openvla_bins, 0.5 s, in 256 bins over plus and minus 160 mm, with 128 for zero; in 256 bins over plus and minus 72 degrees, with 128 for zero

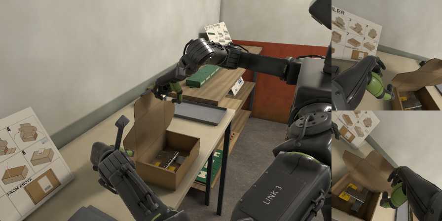R 6 -30 885, 2 82 58, -89 -24 38, 19, tips 16 23 106, 17 70 107, 6 44 74, -10 40 66, -22 39 60. L -144 117 761, 29 10 95, 94 12 -31, 33, tips 16 -14 110, 15 -80 114, 6 -44 74, -10 -40 67, -21 -39 60. Base. Camera 638, -2 -90 -44

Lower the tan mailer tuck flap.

77 94 133 128 131 126 43 128 130 128 128 127 128 128 128 128 128 128 128 128 128 128 128 123 133 131 129 128 50 128 124 127 129 134 127 128 129 128 128 128 127 128 127 127 128 128 128
